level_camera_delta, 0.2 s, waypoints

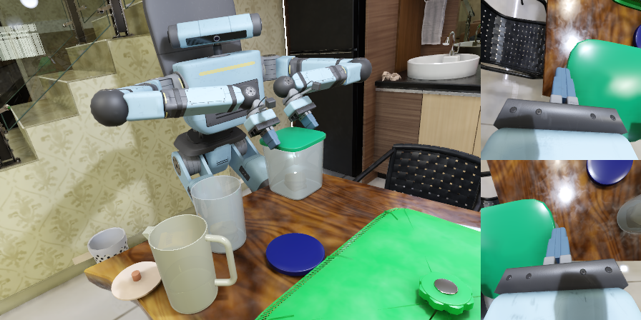R 60 337 897, 39 79 -47, -77 -1 -64, 0. L 205 338 1023, 44 75 -49, -76 2 -65, 0. Camera 539, -5 39 92, 99 13 0

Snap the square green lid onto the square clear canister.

R504507504501499499501 L496506497498501501501
